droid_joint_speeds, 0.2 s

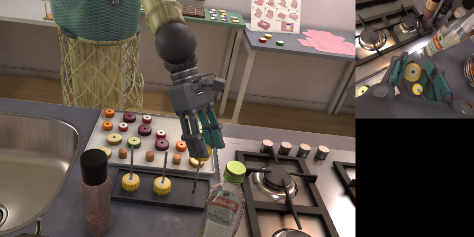R joints 122 -10 -2 66 26 -23 152, 1068 -77 172, 55 15 -82, 27 -96 1, 42. Torso joints 719. Base. Camera 1476 -419 592, -70 44 -56, 46 88 11

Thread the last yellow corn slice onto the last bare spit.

[-0.12, 0.01, 0.02, -0.01, 0.02, 0.11, -0.05, 0.64, 0.000, 0.000, 0.000, 0.00]
